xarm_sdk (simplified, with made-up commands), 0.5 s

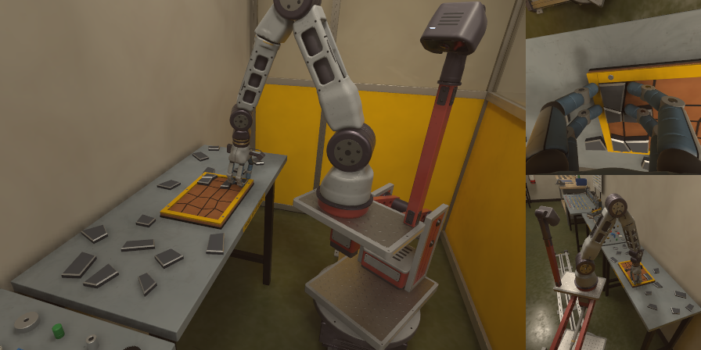R 439 -361 35, -7 -14 -99, 88 46 -13, 40, tips 18 -29 146, 18 27 145, -18 25 146, -18 -26 145. Base. Camera 1051 476 546, -59 -68 -43, -76 65 2
arm.set_servo_cartesian([439.4, -360.6, 35.0, -172.7, 5.2, 118.1])
arm.set_gripper_position(269)
arm.move_thumb(18.3, -28.6, 146.2)
arm.move_index(18.4, 27.3, 145.5)
arm.move_middle(-18.4, 24.9, 145.6)
arm.move_ring(-18.4, -25.6, 145.3)
base.move(0.0, 0.0, 0.0)

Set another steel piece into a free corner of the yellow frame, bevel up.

arm.set_servo_cartesian([435.2, -367.4, 54.3, -173.3, 4.6, 117.3])
arm.set_gripper_position(253)
arm.move_thumb(18.3, -25.6, 145.7)
arm.move_index(18.4, 24.6, 145.7)
arm.move_middle(-18.4, 21.6, 145.2)
arm.move_ring(-18.4, -22.8, 145.4)
